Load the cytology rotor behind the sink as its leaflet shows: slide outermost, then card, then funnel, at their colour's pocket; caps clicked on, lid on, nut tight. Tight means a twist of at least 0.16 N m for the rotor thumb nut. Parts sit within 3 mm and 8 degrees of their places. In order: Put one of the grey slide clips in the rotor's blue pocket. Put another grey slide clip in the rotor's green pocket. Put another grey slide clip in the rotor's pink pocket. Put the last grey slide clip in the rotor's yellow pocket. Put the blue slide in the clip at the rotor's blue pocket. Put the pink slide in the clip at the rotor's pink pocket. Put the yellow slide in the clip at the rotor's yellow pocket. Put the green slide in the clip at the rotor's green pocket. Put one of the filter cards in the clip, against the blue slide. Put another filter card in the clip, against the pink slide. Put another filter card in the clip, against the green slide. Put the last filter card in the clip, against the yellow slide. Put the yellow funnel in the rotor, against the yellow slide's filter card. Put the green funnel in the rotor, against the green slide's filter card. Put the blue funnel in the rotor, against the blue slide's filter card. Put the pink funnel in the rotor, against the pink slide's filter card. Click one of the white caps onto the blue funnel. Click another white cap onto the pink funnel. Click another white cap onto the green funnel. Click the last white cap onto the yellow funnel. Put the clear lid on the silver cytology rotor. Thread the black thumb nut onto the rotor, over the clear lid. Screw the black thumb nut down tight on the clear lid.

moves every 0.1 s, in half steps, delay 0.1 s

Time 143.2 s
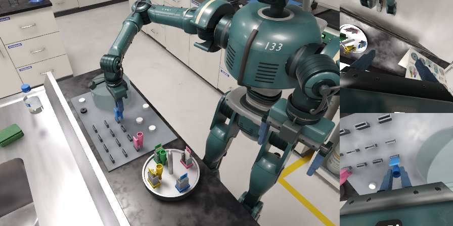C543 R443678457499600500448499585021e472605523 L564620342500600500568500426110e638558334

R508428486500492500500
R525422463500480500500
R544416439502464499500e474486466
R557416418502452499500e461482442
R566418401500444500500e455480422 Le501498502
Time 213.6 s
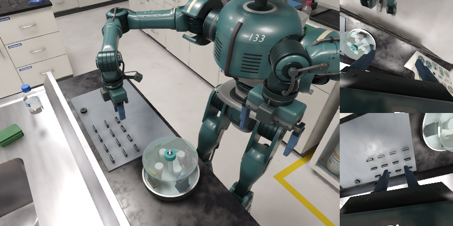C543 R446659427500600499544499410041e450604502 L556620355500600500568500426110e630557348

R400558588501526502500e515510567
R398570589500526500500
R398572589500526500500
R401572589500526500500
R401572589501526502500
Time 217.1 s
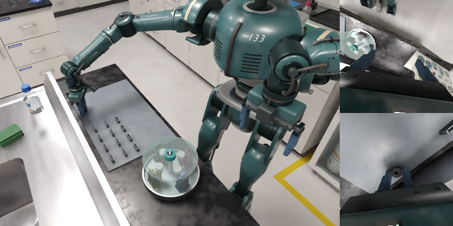C543 R399693469498600500504500400028e454613516 L555620355500600500568500426110e630558348

R559420446500470500500
R577414429500460500500
R590414420500454500500
R597414414502452499500
R597412412501452497500
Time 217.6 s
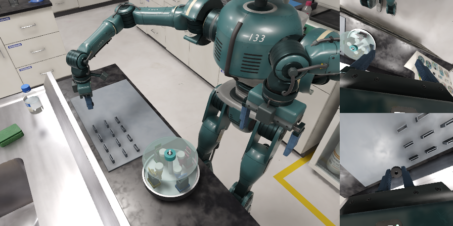C543 R418671452497600500537501407028e454605517 L556620355500600500568500426110e630558348

R597414412501452497500
R599420411502450499500e481474442
R598448413500450500500e484480431
R598474413499452498500e487490423
R596492413501452497500e490494416
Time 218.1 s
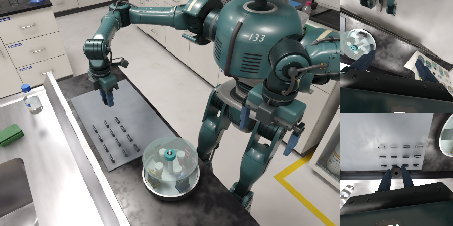C543 R445652428498600499575501434028e449600500 L556620355500600500568500426110e630557348

R596498413500452500500
R596500413500452500500
R597500414499452498500
R597500414499452498500
R594500414500452500500
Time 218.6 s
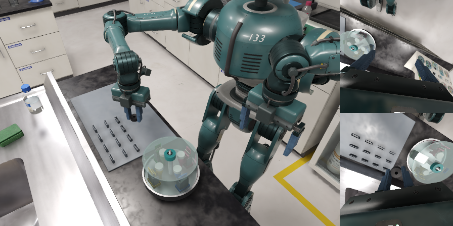C543 R472651403499600499597501475028e451600472 L555620355500600500568500426110e630558348

R591500417500454500500
R585502423499458498500
R565508441499468498500
R545514461499478498500
R522514481
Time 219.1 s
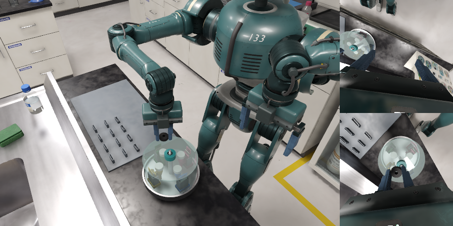C543 R494652384499600500599501512028e461601450 L556620355500600500568500426110e630558348

R506512494498496501500
hold
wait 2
R500500500
hold
hold
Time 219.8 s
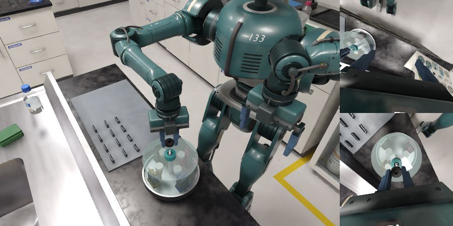C543 R496654382499600499599501516028e461602449 L556620355500600500568500426110e630558348

R500502500
R500508500502500499500
R500512500
R500510500
R500510500
R500512500
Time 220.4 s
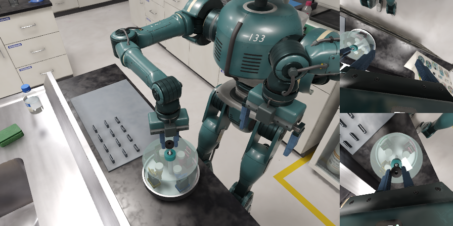C543 R496657382499600500599501516028e461603449 L556620355500600500568500426110e630558348

R500512500
R502510499
R502510499
R500512500
R500510500
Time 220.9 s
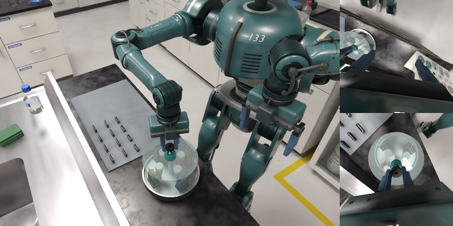C543 R496660382499600500599501516028e462605449 L556620355500600500568500426110e630558348

R500508500
R500508500
R500508500
R500506500
R500506500
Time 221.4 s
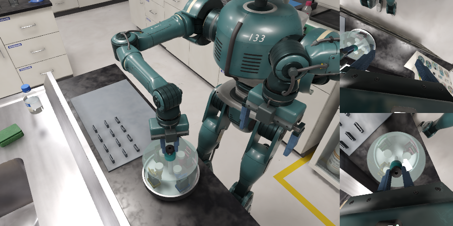C543 R496662382499600500599501516028e462606449 L556620355500600500568500426110e630558348

R500508500
R500508500
R500506500
R500500500
hold
hold
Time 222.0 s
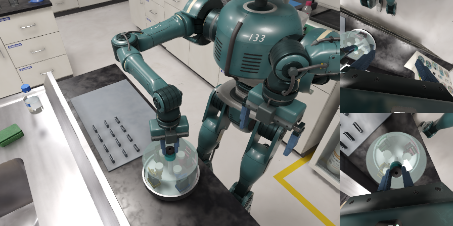C543 R496664382499600500599501516028e462606449 L556620355500600500568500426110e630558348

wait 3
R499500498500502500500
R499500498500528500500
R499502498500564500500
R499504498500586500500
R499504498500592500500
R499506498500592500500
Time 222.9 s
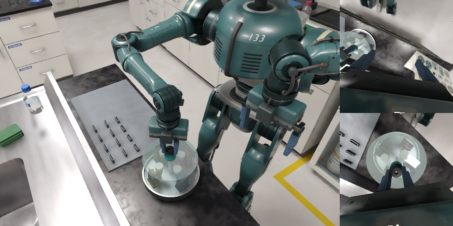C543 R496664382499600500594500467028e462607449 L556620355500600500568500426110e630558348

R499504498500590500500
R499504498500590500500
R499504498500592500500
R499504498500592500500
R499502498500592500500
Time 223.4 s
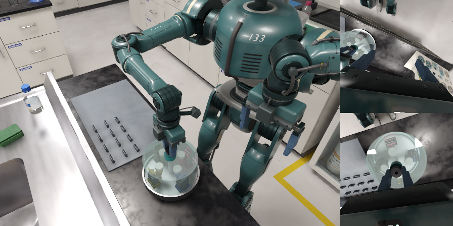C543 R496664382500600499536500407028e462608449 L556620355500600500568500426110e630558348

R499502498500592500500
R499504498500590500500
R499504498502590499500
R499502498502592499500
R499502498500592500500
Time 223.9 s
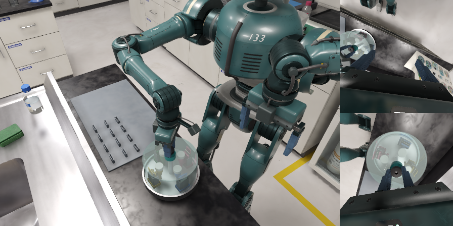C543 R496664382500600500453500412028e462610449 L556620355500600500568500426110e630558348

R499504498500592500500
R499504498500590500500
R499504498502592499500
R499504498502592499500
R499504498500592500500
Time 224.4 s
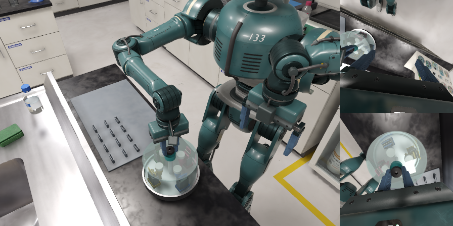C543 R496664382500600499402500480028e462612449 L556620355500600500568500426110e630558348

R499502498500592500500
R499504498502590499500
R499504498500590500500
R499504498500592500500
R499504498502592499500
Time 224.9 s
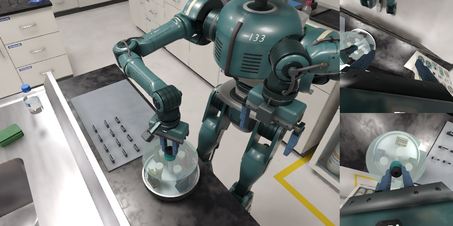C543 R496664382500600499421500561028e462614449 L556620355500600500568500426110e630558348

R499504498500592500500
R499504498500590500500
R499504498500590500500
R499504498500590500500
R499502498502592499500
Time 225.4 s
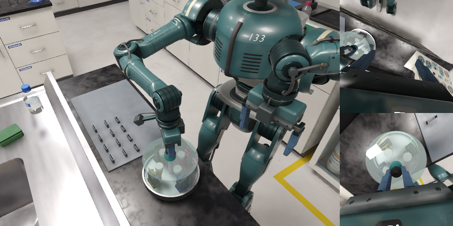C543 R496664382500600499496501600028e463616449 L556620355500600500568500426110e630558348

R499504498502592499500
R499504498502592499500
R499504498503570501500
R499504498500532500500
R499504498500508500500
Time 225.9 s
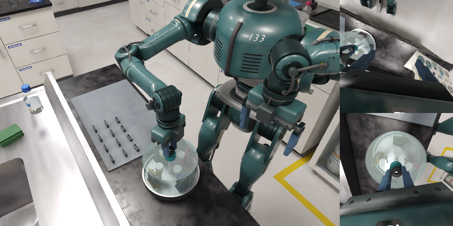C543 R496664382500600500565501576028e463619449 L556620355500600500568500426110e630558348

hold
hold
R500500500
hold
hold
hold
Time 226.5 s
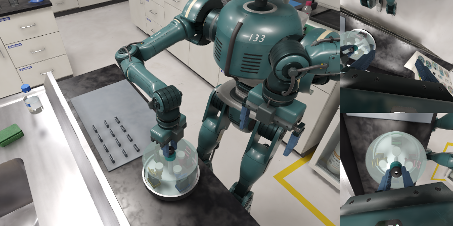C543 R496664382500600499566501576028e463619449 L556620355500600500568500426110e630558348

R500500500500500500515
R500500500500500500508
hold
hold
R500502500500482500500
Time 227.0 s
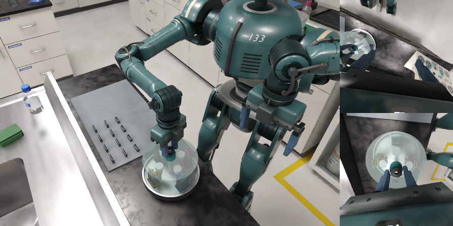C543 R496664382500600499566501575036e463619449 L556620355500600500568500426110e630558348

R499502498500438500500
R499502498500400500500
R500502500500388500500
R500500500500386500500
R500500500500386500500
